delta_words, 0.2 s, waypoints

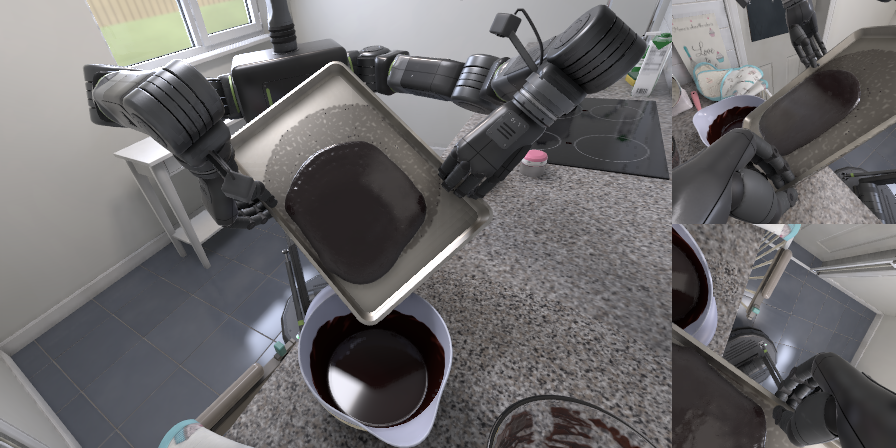R -145 285 443, 47 57 68, -66 73 -16, 0, tips 16 44 122, 22 61 125, 4 57 125, -13 56 121, -27 57 109. L 152 286 474, -21 82 53, 78 -19 60, 4, tips 15 -37 123, 20 -55 124, 4 -56 124, -13 -56 122, -28 -57 109. Camera 543, -8 61 79, 99 13 0

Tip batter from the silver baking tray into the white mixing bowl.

R right 1 up 3 away 1 tipaway 0t503520489i499484494m501488495r500495498l500500500 L left 2 up 4 tipnear 1 close 4t506472487i500512495m500504498r501505498l500500500
